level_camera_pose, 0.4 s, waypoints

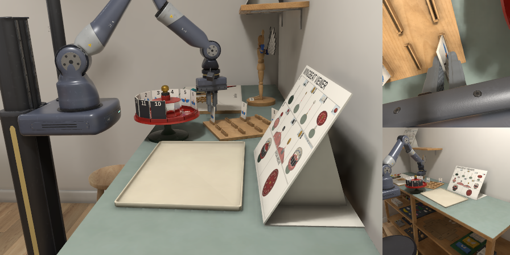R 65 326 1374, 0 100 0, -98 -1 -22, 10. Base. Camera 398, -1 28 96, 100 5 0
R516581594500600500402499478010 B500500500

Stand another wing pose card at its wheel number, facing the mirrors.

R516580594500600500402500478000
